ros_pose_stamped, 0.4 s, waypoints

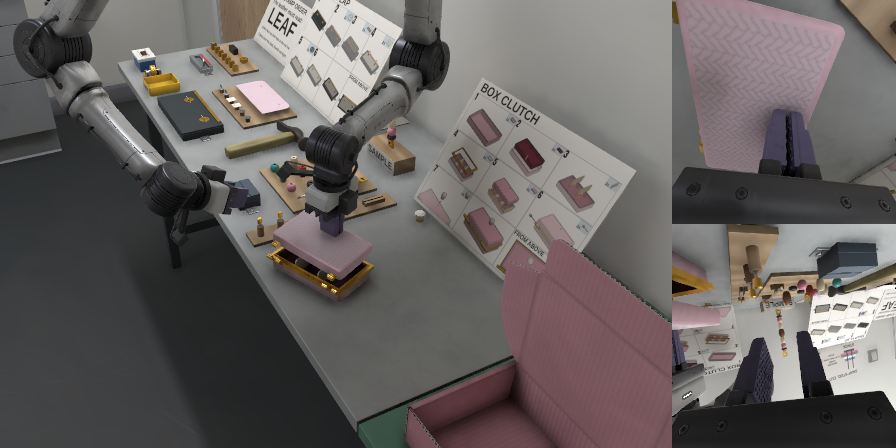R 60 -180 124, -36 79 -50, -91 -42 0, 26. L 198 -38 89, -5 2 -100, -41 91 4, 3. Base. Camera 1148 -534 871, -72 38 -59, 47 89 1
right_pose: {position: {x: 0.0602, y: -0.1802, z: 0.1241}, orientation: {x: -0.730, y: 0.468, z: 0.419, w: 0.271}}
right_gripper: {position: 0.0264}
left_pose: {position: {x: 0.1976, y: -0.0376, z: 0.0893}, orientation: {x: 0.210, y: -0.977, z: -0.016, w: 0.025}}
left_gripper: {position: 0.0032}
base: {forward: 0.0000, left: 0.0000, turn_left: 0.000}

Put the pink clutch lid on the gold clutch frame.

right_pose: {position: {x: 0.0604, y: -0.1794, z: 0.1240}, orientation: {x: -0.730, y: 0.468, z: 0.419, w: 0.271}}
left_pose: {position: {x: 0.2026, y: -0.0451, z: 0.0781}, orientation: {x: 0.213, y: -0.976, z: -0.018, w: 0.030}}
left_gripper: {position: 0.0002}
base: {forward: 0.0000, left: -0.0001, turn_left: 0.000}
